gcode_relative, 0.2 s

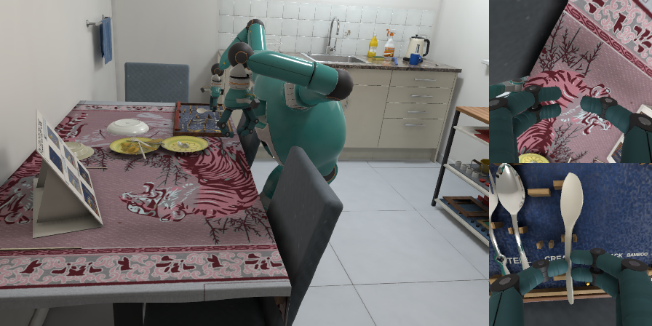R 192 -605 48, 6 -5 -100, -17 -99 4, 2, tips 0 -11 130, 12 8 130, -12 8 130. L 401 498 289, 0 0 -100, 94 34 0, 21, tips 0 20 130, 12 -18 130, -12 -18 130. Base. Camera 760 1609 690, -30 -87 -38, -95 31 6

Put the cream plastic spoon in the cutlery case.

T1 G91 G1 X0.0 Y0.2 Z-4.2 A1.9 B-0.8 C0.5 S0.5
T2 G91 G1 X0.0 Y0.0 Z0.0 A0.0 B0.0 C0.0 S21.5
